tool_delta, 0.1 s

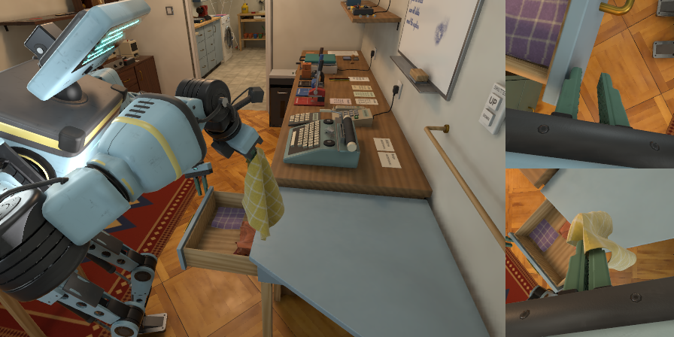R -17 337 569, 35 82 46, 72 8 -69, 2. L -241 760 992, 17 88 -45, -97 23 8, 20. Base. Camera 1459, -2 55 84, 100 4 0

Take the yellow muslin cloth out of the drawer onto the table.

R500500500500500500501 L499481505501500500501 B500500500
